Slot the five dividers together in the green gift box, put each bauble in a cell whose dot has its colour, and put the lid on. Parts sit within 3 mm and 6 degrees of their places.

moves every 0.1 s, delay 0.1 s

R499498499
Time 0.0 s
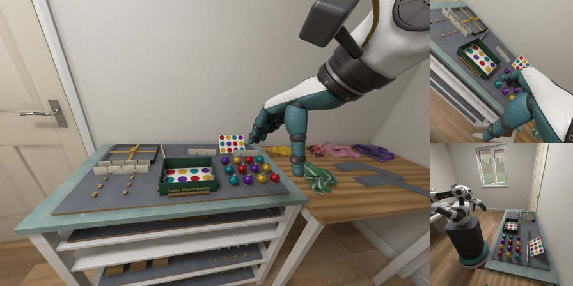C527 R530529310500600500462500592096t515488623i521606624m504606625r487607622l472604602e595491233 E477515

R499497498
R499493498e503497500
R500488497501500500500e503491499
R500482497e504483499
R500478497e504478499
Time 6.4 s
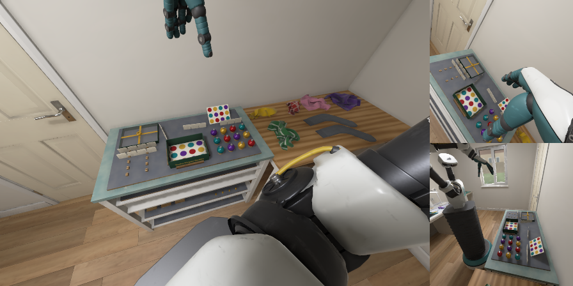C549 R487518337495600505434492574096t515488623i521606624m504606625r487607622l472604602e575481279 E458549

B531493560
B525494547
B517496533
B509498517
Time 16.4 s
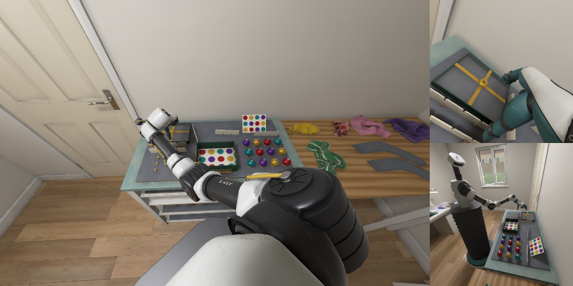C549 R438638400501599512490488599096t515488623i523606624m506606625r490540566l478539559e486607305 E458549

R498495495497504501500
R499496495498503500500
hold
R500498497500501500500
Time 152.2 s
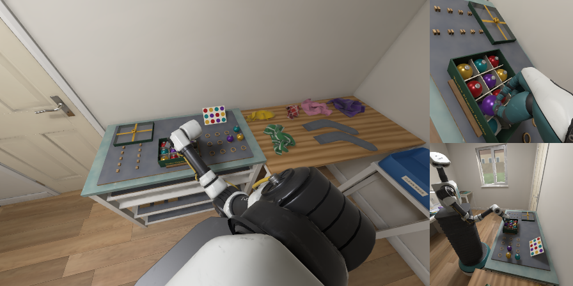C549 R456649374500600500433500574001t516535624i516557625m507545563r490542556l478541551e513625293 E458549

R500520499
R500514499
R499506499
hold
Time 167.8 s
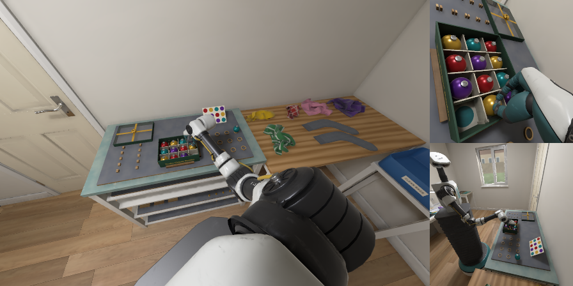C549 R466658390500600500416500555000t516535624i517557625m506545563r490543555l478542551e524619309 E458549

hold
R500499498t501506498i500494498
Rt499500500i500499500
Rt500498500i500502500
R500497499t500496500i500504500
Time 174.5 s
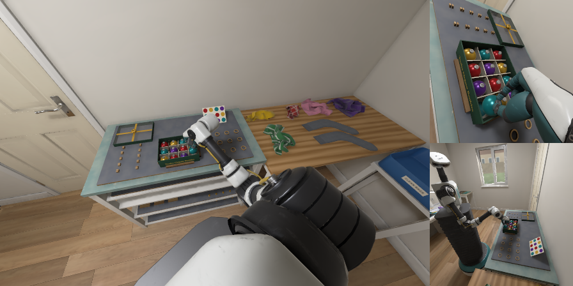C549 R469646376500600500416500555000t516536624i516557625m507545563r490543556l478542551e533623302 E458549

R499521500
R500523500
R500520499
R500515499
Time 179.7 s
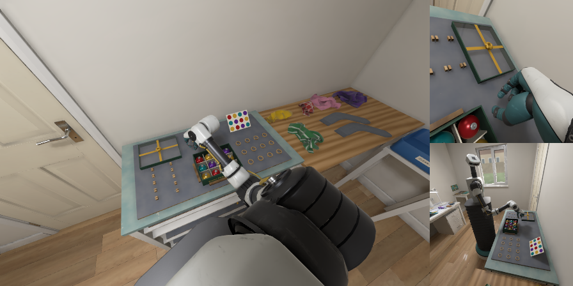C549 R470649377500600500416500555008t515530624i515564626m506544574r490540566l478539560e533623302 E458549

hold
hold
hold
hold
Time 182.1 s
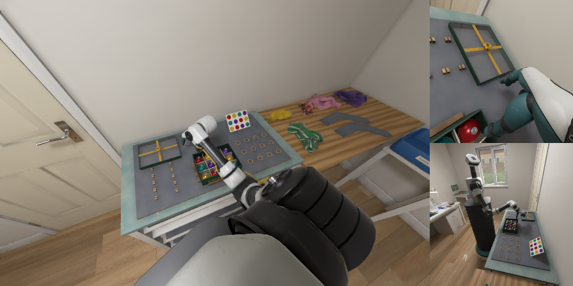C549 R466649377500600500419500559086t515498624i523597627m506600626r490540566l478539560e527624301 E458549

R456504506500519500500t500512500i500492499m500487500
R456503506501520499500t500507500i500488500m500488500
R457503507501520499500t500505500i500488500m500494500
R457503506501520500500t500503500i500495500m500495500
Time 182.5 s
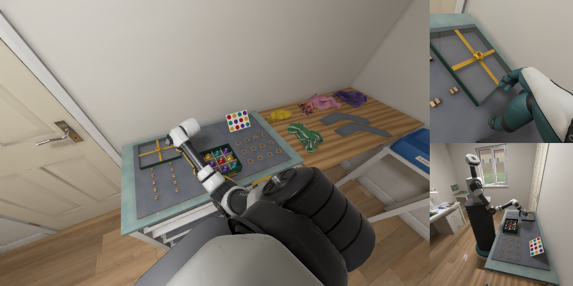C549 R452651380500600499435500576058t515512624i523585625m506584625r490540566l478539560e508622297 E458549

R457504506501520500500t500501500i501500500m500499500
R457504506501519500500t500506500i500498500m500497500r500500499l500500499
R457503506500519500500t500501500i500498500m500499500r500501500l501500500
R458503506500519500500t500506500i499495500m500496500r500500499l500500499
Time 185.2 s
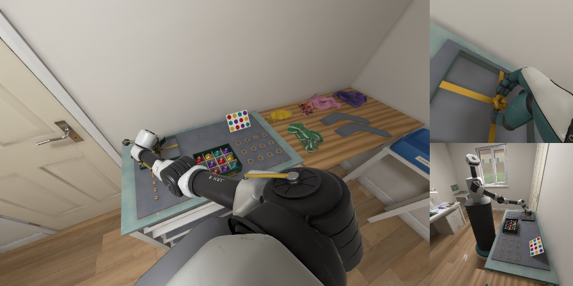C549 R417664386500600500484500599037t515521624i524573625m506573625r490540566l478539560e474596305 E458549

R501498498
hold
hold
Rt501505501i498497501m498497501
Rt500505501i499497501
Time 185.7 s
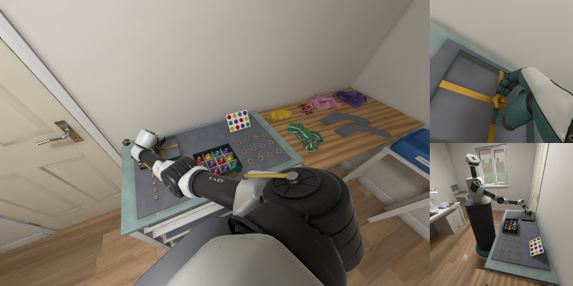C549 R417664386500600500484500599037t515521624i524574625m506573625r490540566l478539560e475597304 E458549

Rt500505501
Rt500507500i500497500m499497500
Rt500509499m499496500
Rt499511498
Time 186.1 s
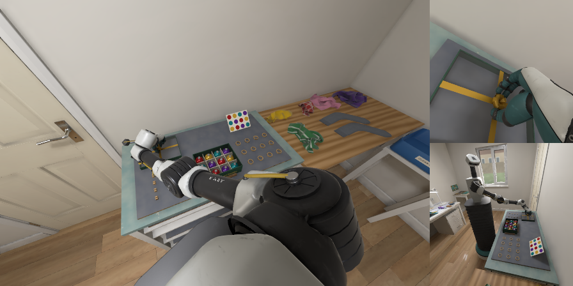C549 R417664386500600500484500599029t515526625i523571626m504569626r490540566l478539560e475597305 E458549

Rt499511498m500496500
Rt499511498
Ri499498500m500496499
Rt499511498
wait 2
R501488499
R502476499
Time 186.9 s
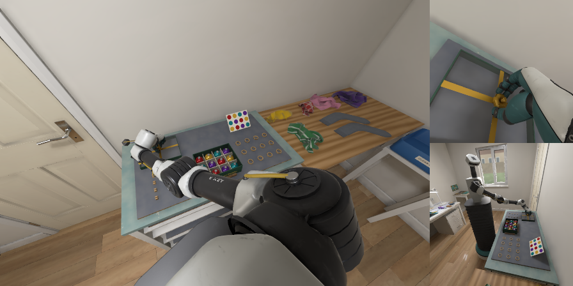C549 R417664386500600500484500599026t514529625i522570627m503569627r490540566l478539560e475596305 E458549

R506461498
R512455495
R525461490t500509498
R538474486
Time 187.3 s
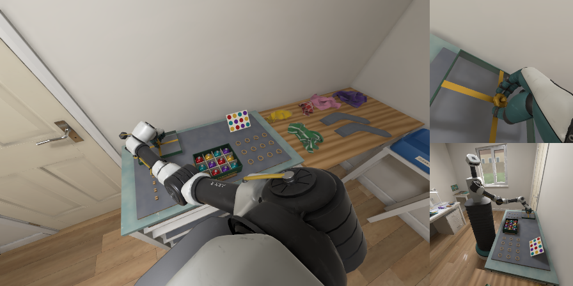C549 R420650385500600500484500599025t514530625i522571627m503570627r490540566l478539560e477602300 E458549

R549486484m500495499
R554492484
R557496484
R558498483
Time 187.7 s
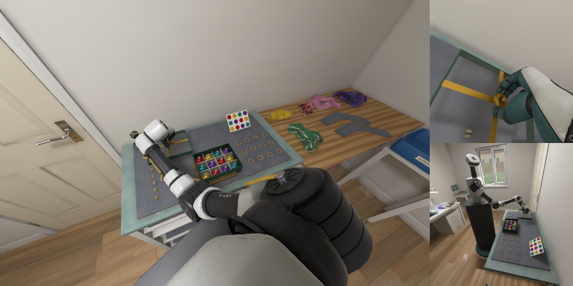C549 R438645380500600500483500599025t514530625i522571627m503570627r490540566l478539560e486614293 E458549

R558498482
R558498482
R558498483
R558497483499500500500
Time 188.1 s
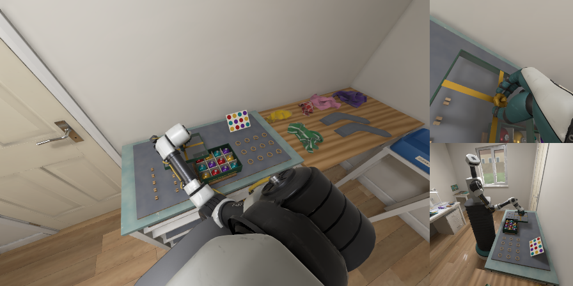C549 R460645373500600500484500599025t514530625i522571627m503570627r490540566l478539560e501624286 E458549

R557497483
R557497482
R557498483
R557498483
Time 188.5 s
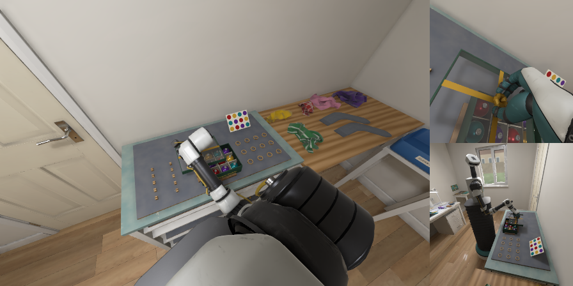C549 R482645367500600500483500599025t514530625i522571627m503570627r490540566l478539560e523630282 E458549

R550498484
R539498487
R524498491
R511498496
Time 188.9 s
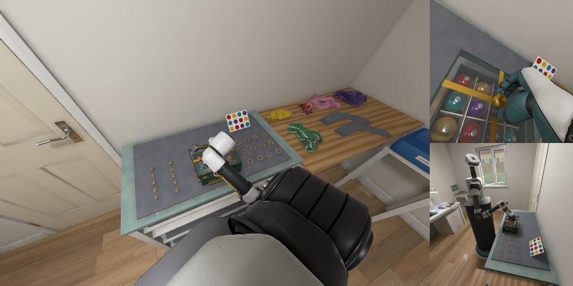C549 R500645361500600500483500599025t514530625i522571627m502570627r490540566l478539560e552627282 E458549

hold
hold
hold
hold
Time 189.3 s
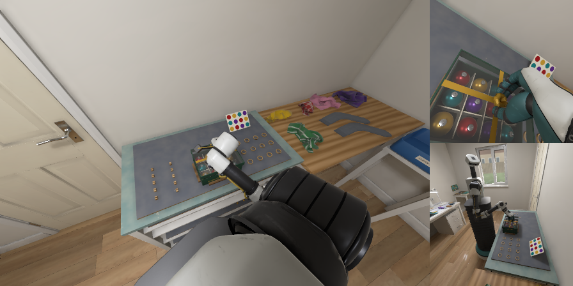C549 R502644361500600500483500599025t514530625i522571627m502570627r490540566l478539560e558624283 E458549

hold
R498499500
hold
R498499500
hold
R499499500
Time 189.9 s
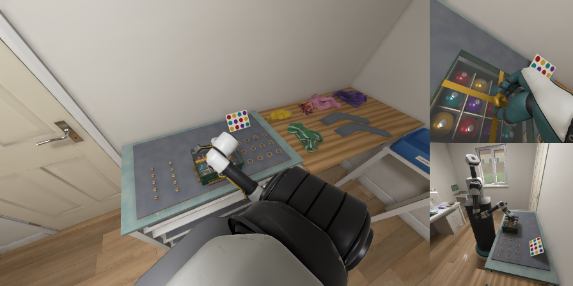C549 R501645361500600500483500599025t514530625i522571627m502570627r490540566l478539560e558625283 E458549

hold
R499499500501499500500
R498502499502499499500
R498505497503499498500
R498505497
R499503498
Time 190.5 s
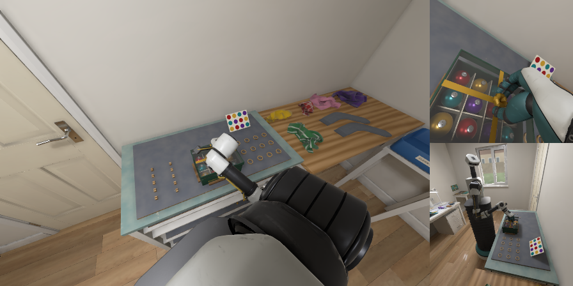C549 R501646361501600502482499598025t514530625i522571627m502570627r490540566l478539560e556626281 E458549

R499500500501500500500
hold
hold
hold
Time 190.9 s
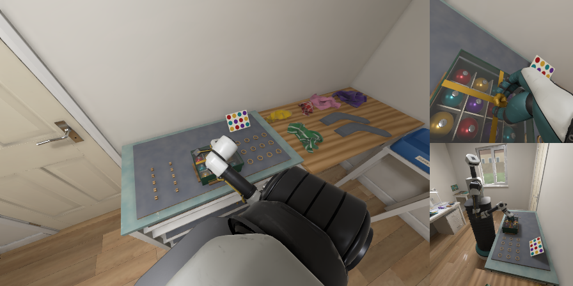C549 R501647361501600503482497598025t514530625i522571627m502570627r490540566l478539560e556626279 E458549

hold
hold
hold
R498498499
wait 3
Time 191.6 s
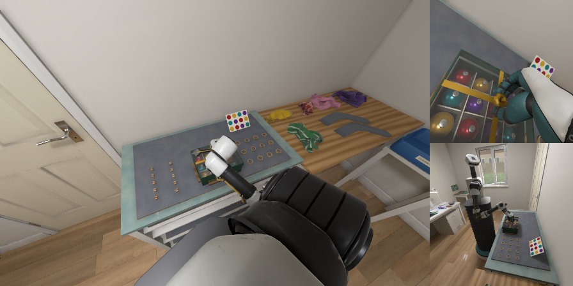C549 R501647361501600503482497598025t514530625i522571627m502570627r490540566l478539560e555626279 E458549

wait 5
R499500499
R500502499
R500507499
R499510499
R499512499
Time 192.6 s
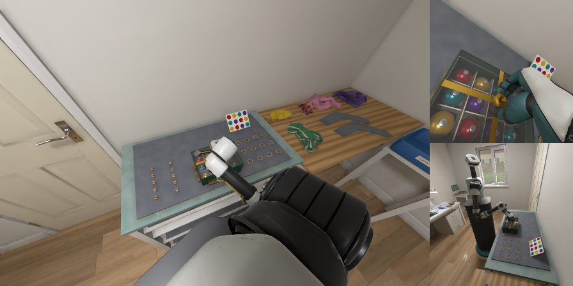C549 R501649361501600503482497598025t514530625i522571627m502570627r490540566l478539560e556626278 E458549

R498510499
R499506500
hold
hold
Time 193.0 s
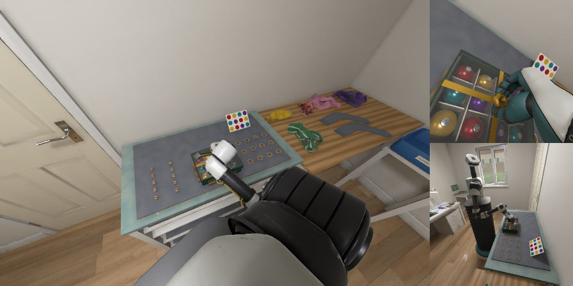C549 R501652361501600503482497598025t514530625i522571627m502570627r490540566l478539560e555627276 E458549

R499499499
hold
Rt500504499i500498500m500497499
Rt500501500i500499500m500499500
Rt500498500i500502500m500502500
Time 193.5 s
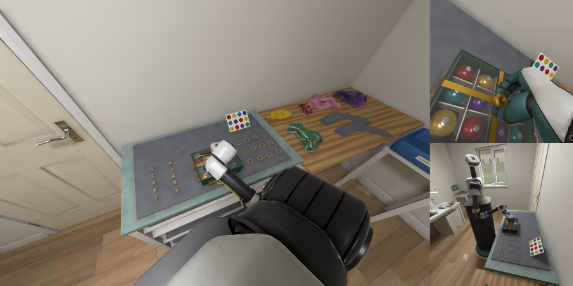C549 R501653361501600503482497598026t514530625i522571627m502570627r490540566l478539560e555627276 E458549

Rt500496500i500504500m500505500
Rt500488499i500510499m500510499
Rt501488499i501506499m502508499
Rt501492499i501501499m503501499
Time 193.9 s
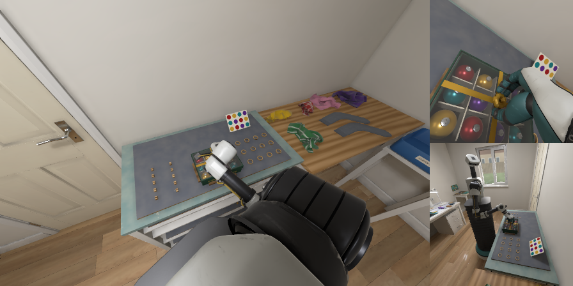C549 R501652361501600503482497598036t514525625i522576627m502575627r490540566l478539560e555627276 E458549

Rt501498500m503497499
Ri501497500
Rm501498499
Rt500501500
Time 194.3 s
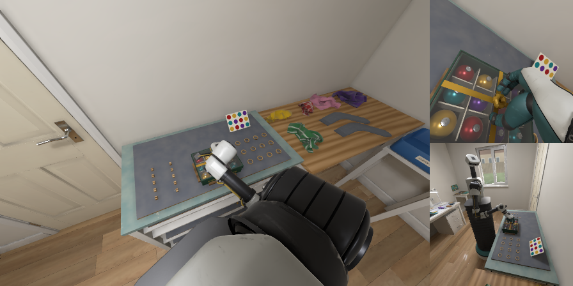C549 R501652361501600503482497598044t515518625i524576626m506576626r490540566l478539560e555627276 E458549

hold
R499493500
R499482500
R493467498
R485455494
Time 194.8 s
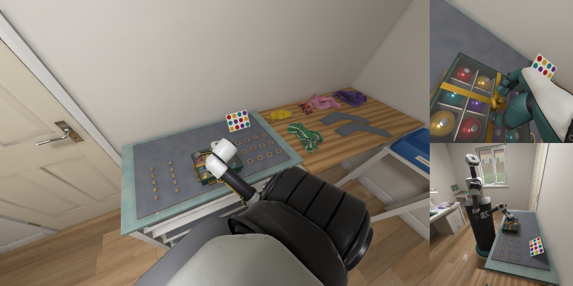C549 R501649361501600503482497598043t515518625i524576626m506575625r490540566l478539560e556626277 E458549

R474451489
R465453486
R463461485
R469469487
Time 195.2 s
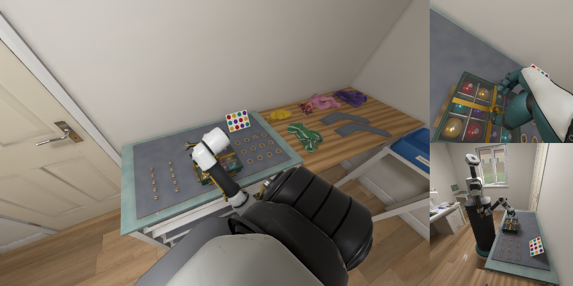C549 R491631357501600503482497598043t515518625i524576626m506575625r490540566l478539560e537630279 E458549

R480480491
R491490496
hold
Ri500500499
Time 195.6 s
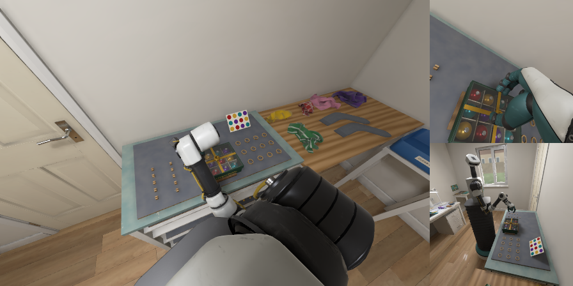C549 R485625354501600503482497598043t515518625i524576626m506575625r490540566l478539560e517630277 E458549

hold
hold
hold
hold
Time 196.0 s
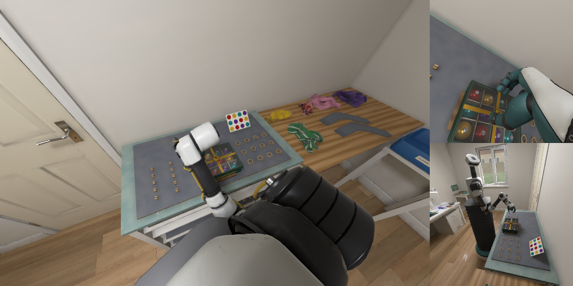C549 R485625354501600503482497598042t515518625i524576625m506575625r490540566l478539560e517630277 E458549

hold
hold
hold
hold
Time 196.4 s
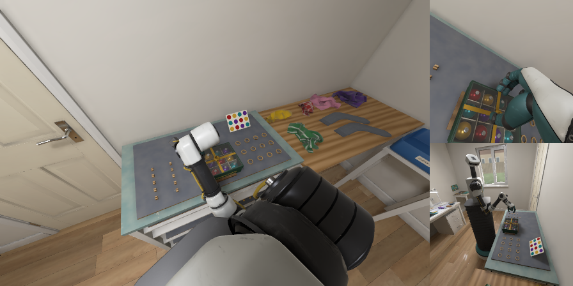C549 R485625354501600503482497598042t515518625i524576625m506575625r490540566l478539560e517630277 E458549

hold
hold
hold
hold
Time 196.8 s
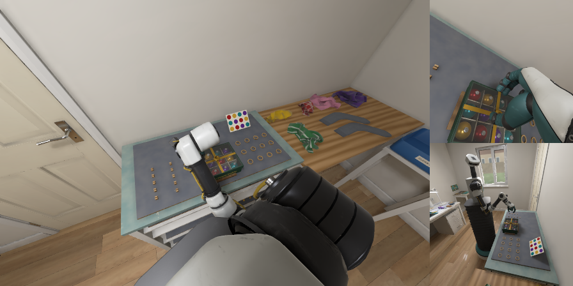C549 R485625354501600503482497598042t515518625i524576625m506575625r490540566l478539560e517630277 E458549

done
